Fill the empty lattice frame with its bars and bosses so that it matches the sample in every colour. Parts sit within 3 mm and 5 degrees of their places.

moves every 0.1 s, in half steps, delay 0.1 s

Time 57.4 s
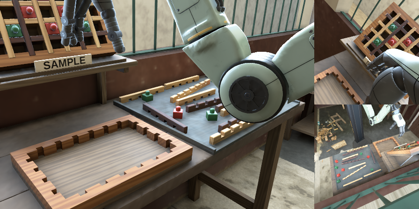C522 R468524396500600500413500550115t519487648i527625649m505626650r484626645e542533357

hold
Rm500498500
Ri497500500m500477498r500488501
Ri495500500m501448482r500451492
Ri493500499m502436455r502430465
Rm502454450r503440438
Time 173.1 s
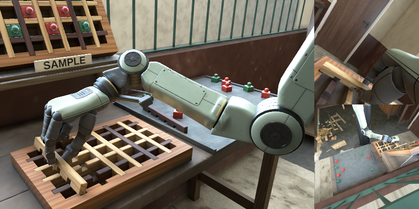C522 R451582376468591475428460443001t519541648i522570650m508553578r486551570e565562379

R504508501499500496500
R500506502509500485500
R496502499519500477500
R490502494524500473500
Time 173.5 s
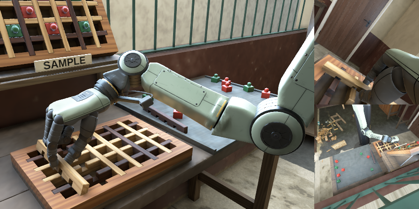C522 R452583376475594479426467442001t519542648i522570650m508553578r486551570e561561380

R490502492524500473500
R493500496516502483500
R498496499
hold
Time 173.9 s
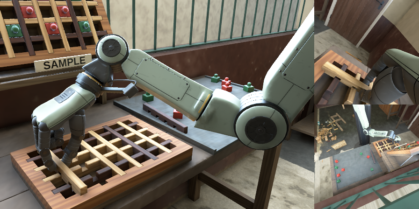C522 R450584376490599493422488439001t519542648i522570650m508553578r486551570e555558379

hold
R498508499505500495500t501507498i501491497
R497518497508500490500t502512497i502486496
R500518498507500494500t502515495i502484494m500501499r500501499
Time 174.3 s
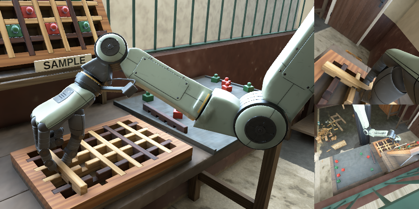C522 R450585375493600495421491439001t519542648i522570650m508553578r486551570e553558379

R502516500i503484494m500501498
Rt503516495r500501498
hold
R500500500
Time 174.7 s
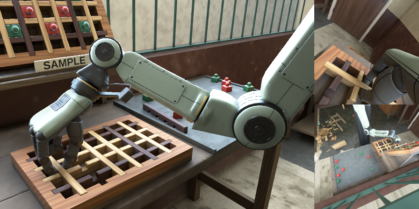C522 R450588375494600497421494439000t519542648i522569650m508554577r486552568e554558378

hold
Rt503518494i503481493
Rt503521493i503479492m500500499
Ri503478491
hold
Rt503521492
R500502500
hold
R502502500
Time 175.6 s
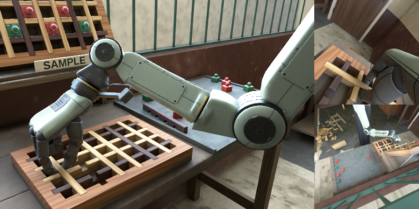C522 R450588375494600497421494439000t519542648i522569650m508554576r486552567e554558378

R502504500
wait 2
R500502500t502511497i502489496
R500500500t500499500i500499500
Ri500501500
hold
R502498500t500500499i500501500
R502492501t500499500
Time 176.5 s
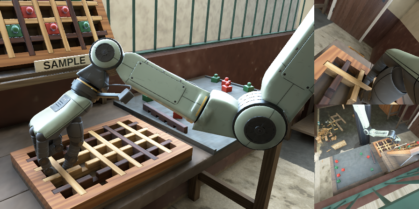C522 R451588375494600497421494439003t518540648i521572650m508554576r486552567e554558378

R500472502t500495500i499505499m500500501r500500501
R504452507t501492501i499509499m500500502r500498505
R524450531m500498508r500497508
R545460557500502498500i500504500m500499505r500497508
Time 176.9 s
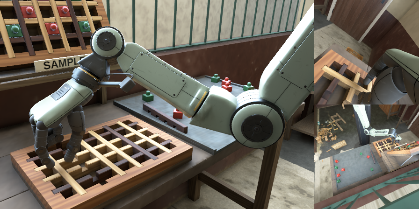C522 R453579378494600497421493439013t519534648i520580649m508553579r486550572e553558380

R557478570500504498500m500499508r500499506
R564492573501504498500m500500506r500500504
R566498572m500500506r500500503
R566500572501502496500
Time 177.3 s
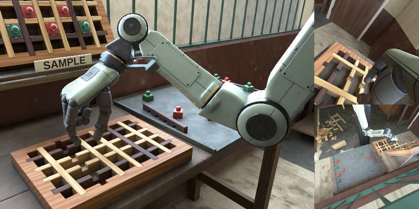C522 R466576394494600498420494441014t519532649i521580650m508552587r486549579e560560384

R568502572m500500502
R568500572501502496500
R566502574501504496500
R564502575
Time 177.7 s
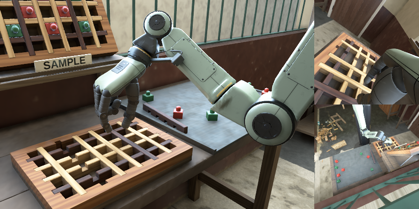C522 R481576410496600498418495443014t519532649i521580650m508552589r486548580e566561388

R564502575501502498500
R562500575501504498500
R559500580501506498500
R556502583501506498500
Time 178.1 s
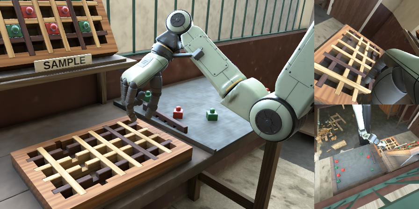C522 R495576427496600499417496445014t519532649i521580650m508552589r486548580e571561393

R550502584502506500500
R544504586502506500500
R540512585501504498500
R532518578503502497500
